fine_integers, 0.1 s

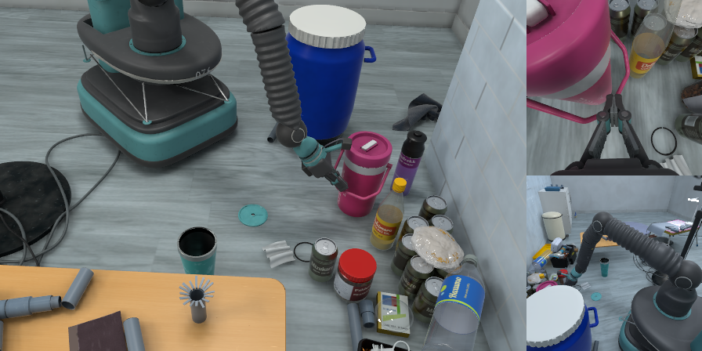R 753 117 142, 47 46 -75, 70 -71 0, 0. Camera 1256 -694 1015, -52 52 -68, 68 73 3
75266,11701,14192,-25084,-10290,-9459,0

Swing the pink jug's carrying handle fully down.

75046,12474,13016,-25090,-10294,-9459,4
